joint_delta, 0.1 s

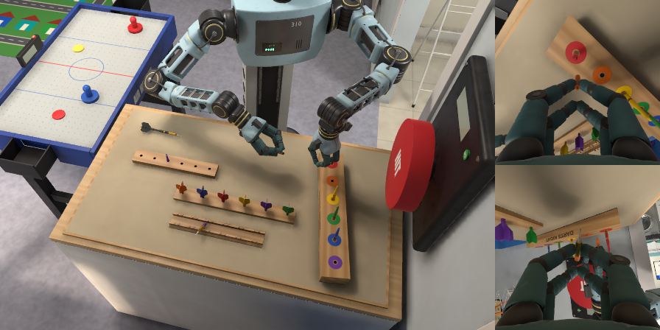R joints 13 52 -26 132 -124 46 98, 469 -85 134, 56 68 -47, -72 68 13, 3, tips 19 -8 130, 19 11 131, -19 5 130, -19 -5 130. L joints 88 18 -85 77 86 -94 -97, 523 49 121, 0 1 -100, 91 40 0, 0, tips 19 8 130, 19 -8 130, -19 -6 130, -19 4 130. Torso joints 644. Base. Camera 1230 -305 1142, -58 9 -81, 16 99 0

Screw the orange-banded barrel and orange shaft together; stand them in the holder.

R495469392481577338274497t500516492i500475486m500479488r500521488 L500500500500500500500499t500488494i500524486m500519488r500480488 B500500500
